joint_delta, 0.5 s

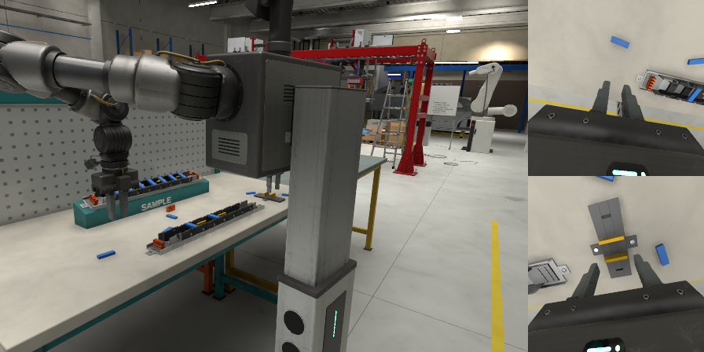R joints 90 64 -122 99 -58 -5 -63, 430 -491 54, 0 0 -100, 11 -99 0, 62. L joints 102 46 -123 139 -67 -12 4, 353 300 146, 0 0 -100, 11 -99 0, 22. Torso joints 856. Base. Camera -505 712 476, 62 -75 -23, -76 -64 4

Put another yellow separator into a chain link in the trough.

R484495499491515494496500 L500500500499500500500500 B500500500
